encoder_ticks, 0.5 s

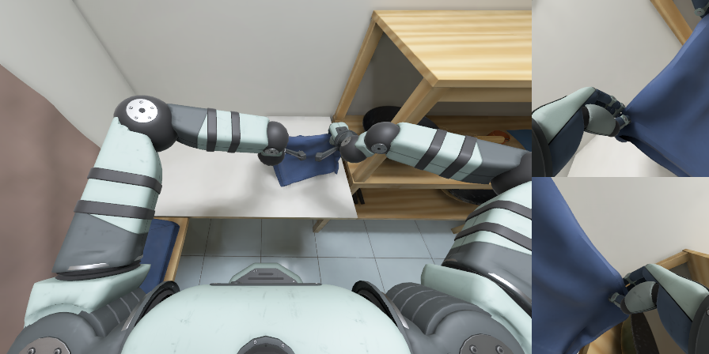R joints 107 52 68 114 49 48 -46, 584 -240 156, 38 -16 -91, 93 5 38, 2, tips 15 35 103, 17 51 106, 1 47 105, -11 42 102. L joints 109 2 70 95 70 43 6, 573 -37 160, 38 -6 -92, -92 -3 -38, 0, tips 14 -37 102, 18 -50 106, 3 -48 105, -11 -45 103. Torso joints 647. Base. Head 0 57. Camera 125 -2 626, 54 0 -84, 0 -100 0
3266,2641,2825,3351,2603,2596,1529,2,15,35,103,17,51,106,1,47,105,-11,42,102,3285,2068,2841,3133,2843,2535,2117,0,14,-37,102,18,-50,106,3,-48,105,-11,-45,103,647,0,0,2048,2048,2700

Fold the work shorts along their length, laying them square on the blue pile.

3300,2653,2838,3387,2619,2623,1550,0,19,70,78,16,23,92,4,35,98,-10,42,102,3349,2059,2823,3171,2871,2535,2183,0,19,-70,79,16,-24,93,4,-36,99,-11,-43,103,647,0,0,2048,2049,2700
